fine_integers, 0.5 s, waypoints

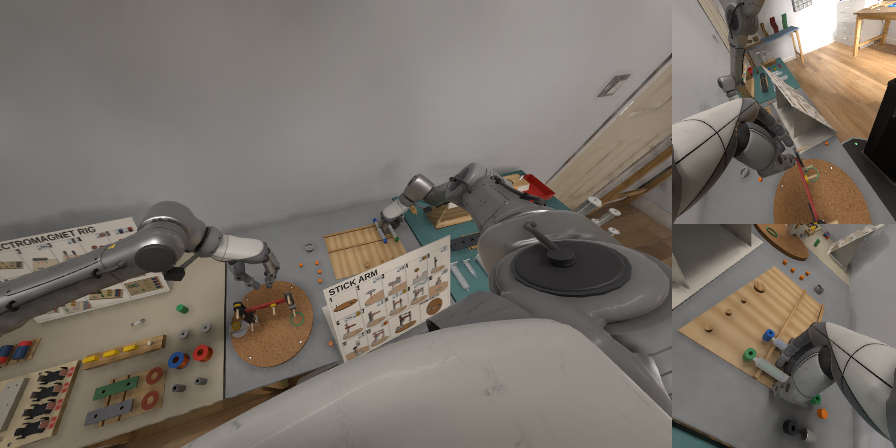R 569 -501 25, -2 -14 -99, 14 98 -14, 22, tips 15 32 134, 26 70 135, 7 69 135, -11 44 71. L 401 42 307, -26 1 -97, 7 100 -1, 11, tips 16 -37 134, 25 -64 136, 7 -64 135, -11 -65 131. Base. Head -24 52. Camera 125 -32 827, 56 -25 -79, -41 -91 0
56877,-50108,2544,-2141,-31156,2261,2183,1544,3159,13413,2583,6982,13549,672,6943,13513,-1085,4385,7124,40105,4206,30730,-1028,-28759,-62,1091,1633,-3718,13429,2463,-6449,13592,666,-6410,13528,-1120,-6484,13136,0,0,0,-4202,9077

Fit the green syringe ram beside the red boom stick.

56905,-50115,2567,-2138,-31165,2277,1173,1644,3660,13413,2583,6482,13549,672,6443,13513,-1084,4319,7089,40115,4190,30722,-1030,-28762,-53,1052,1673,-3707,13434,2462,-6446,13594,694,-6424,13496,-1121,-6521,13140,-12,8,5,-4210,9080
